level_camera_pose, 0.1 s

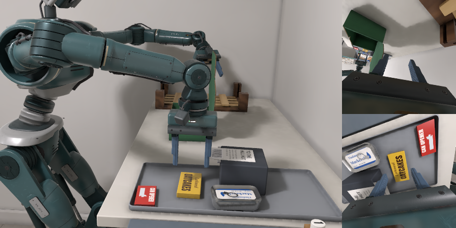R 54 331 743, 0 100 1, -99 -1 12, 64. L 188 232 1430, 28 64 -71, 93 0 36, 56. Base. Camera 410, 0 28 96, 100 -2 0
R513583436500600501401499512064 L547558608528564429593500536056 B500500500

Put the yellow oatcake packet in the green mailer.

R513589436500600501401500512064
